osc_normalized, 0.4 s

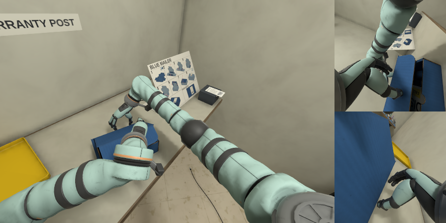R 634 -104 67, 3 0 -100, -2 100 0, 53, tips 13 7 105, 18 72 105, 3 72 105. L 479 -123 153, 53 7 -84, -72 56 -41, 52, tips 12 -7 104, 17 -72 106, 3 -72 105. Base. Head -28 30. Camera 164 -43 521, 67 -41 -62, -46 -88 8

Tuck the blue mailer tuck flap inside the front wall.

[-0.019, -0.001, -0.011, 0.000, 0.000, 0.000, -0.31, 0.000, 0.000, 0.000, 0.000, 0.000, 0.000, 0.000, 0.000, 0.000, -0.001, -0.003, 0.000, 0.000, 0.000, 0.000, -0.32, 0.000, 0.000, 0.000, 0.000, 0.000, 0.000, 0.000, 0.000, 0.000, 0.000, 0.000, 0.000, 0.000, 0.000]
